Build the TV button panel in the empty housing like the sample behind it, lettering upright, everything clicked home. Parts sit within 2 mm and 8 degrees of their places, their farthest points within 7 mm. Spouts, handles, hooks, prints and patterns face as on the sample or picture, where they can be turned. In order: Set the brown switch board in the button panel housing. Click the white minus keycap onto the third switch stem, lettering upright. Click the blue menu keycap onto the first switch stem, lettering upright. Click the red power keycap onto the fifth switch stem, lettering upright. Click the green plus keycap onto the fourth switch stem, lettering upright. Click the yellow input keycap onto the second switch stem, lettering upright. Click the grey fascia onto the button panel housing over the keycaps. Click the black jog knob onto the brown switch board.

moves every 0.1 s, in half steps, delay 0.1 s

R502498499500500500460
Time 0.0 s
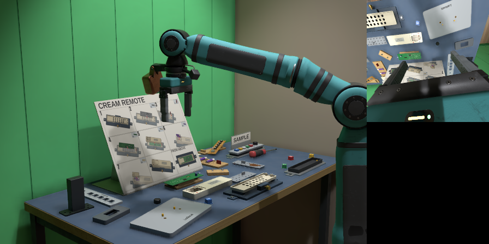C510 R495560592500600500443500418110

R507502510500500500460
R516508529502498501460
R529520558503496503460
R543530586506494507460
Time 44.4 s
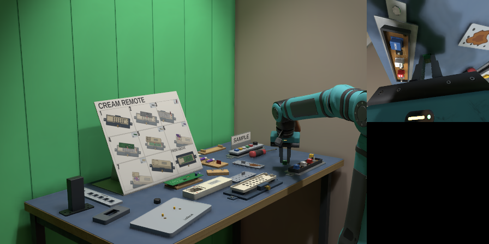C510 R602619684510595530405500530016

R557452495500540500500
R573468494502544499500
R581484492502544499500
R581500492500544500500
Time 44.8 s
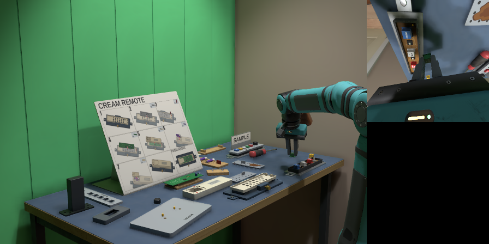C510 R611613683515595528413500549016

R575510492500540500500
R555518495499528498500
R534524495499516498500
R515518496
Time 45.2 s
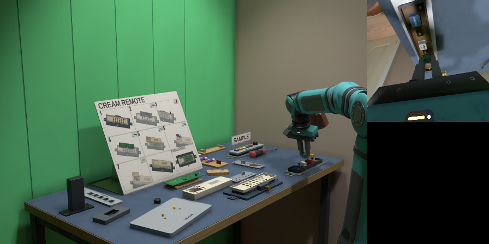C510 R622615682520595524425500566016

hold
hold
hold
R499506498
R499514498
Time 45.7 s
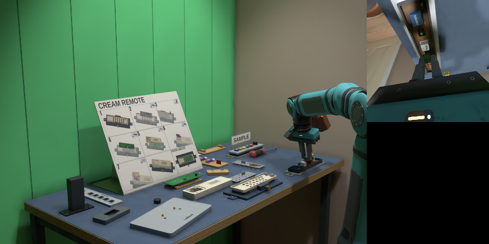C510 R623617682521595523426500567016

R501518498
R501518498
R501518498
R502520499
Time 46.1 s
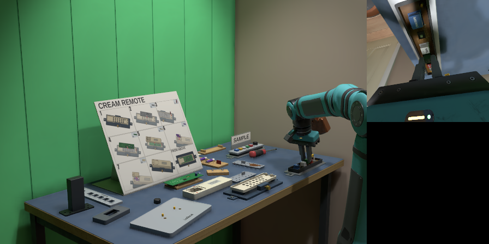C510 R623620682521595523426500567016

R502522499
R502528501
R502530501
hold
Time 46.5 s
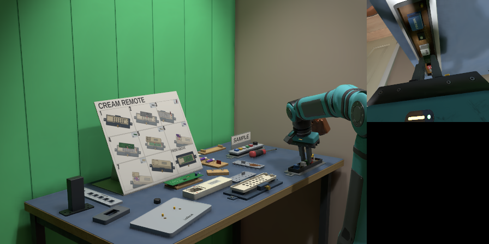C510 R623621682522594525426500567016

hold
R502514499
R501500498498500501510
R501498498
hold
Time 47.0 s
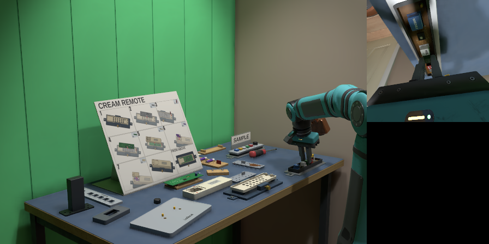C510 R623622682522595523425501567026

hold
R502492499
R502480501
R505466509502500499500
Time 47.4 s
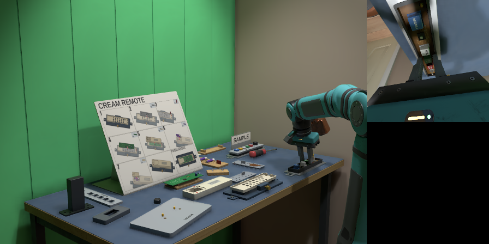C510 R623621682521595523425501567026

R517460537505494496503
R530462571509488493500
R543474602512484490500
R549486617514482490500
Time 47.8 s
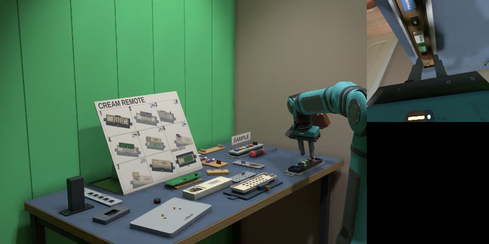C510 R627615691523593528422500563029

R551494623516480489500
R551498623518480489500
R549502617518480489500
R544508606516484491500
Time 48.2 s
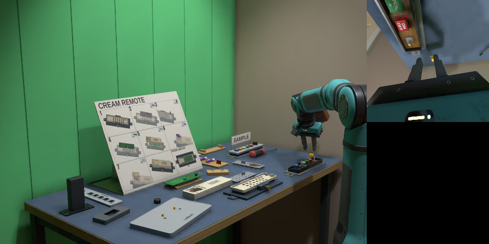C510 R634615710524590537416500555029

R534516578513488494500
R522522548
R510518522
R504508505502498499500
